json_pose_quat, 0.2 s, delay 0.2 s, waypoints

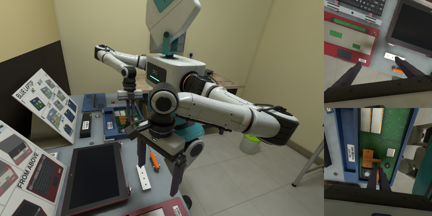R 270 -19 57, 3 20 -98, -98 18 0, 9. L 347 412 117, 0 0 -100, 28 -96 0, 128. Base. Camera 526 684 512, -49 -75 -45, -86 50 9
{"right": {"position": [0.270, -0.019, 0.057], "rotation": [0.076, -0.639, 0.763, 0.066], "gripper": 0.009}, "left": {"position": [0.347, 0.412, 0.117], "rotation": [0.002, -0.990, -0.143, 0.001], "gripper": 0.128}, "base": [0.000, 0.000, 0.000]}

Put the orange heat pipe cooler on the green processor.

{"right": {"position": [0.270, -0.019, 0.050], "rotation": [0.078, -0.640, 0.762, 0.065], "gripper": 0.000}, "left": {"position": [0.346, 0.412, 0.117], "rotation": [0.000, -0.990, -0.140, 0.001]}, "base": [0.000, 0.000, 0.001]}
